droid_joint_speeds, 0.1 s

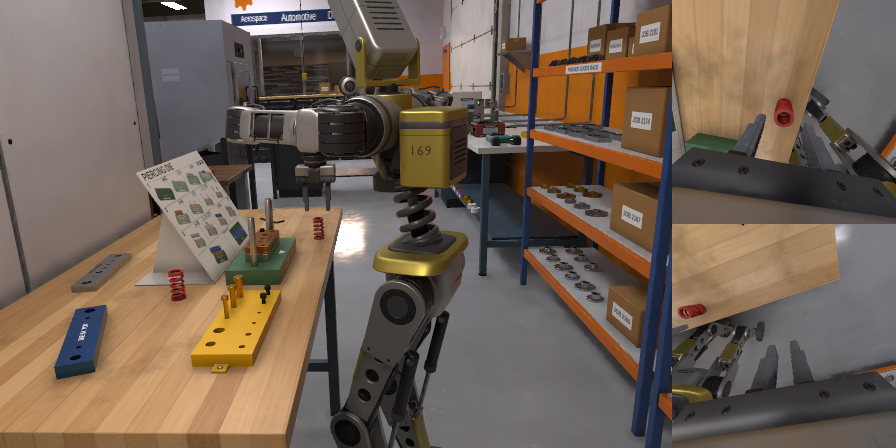R joints 123 85 -107 117 100 -103 12, 336 -385 1083, 0 0 -100, 34 -94 0, 18. L joints 92 -10 -99 87 92 -81 31, 325 -134 956, 0 0 -100, -91 -41 0, 50. Torso joints 451. Base. Camera -426 1117 1283, 47 -85 -25, -88 -47 -4

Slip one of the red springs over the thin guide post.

[0.00, 0.00, 0.00, 0.00, 0.00, 0.00, -0.01, 0.83, -0.13, -0.03, -0.11, -0.06, -0.11, 0.09, -0.01, 0.54, 0.000, 0.000, 0.000, 0.00]
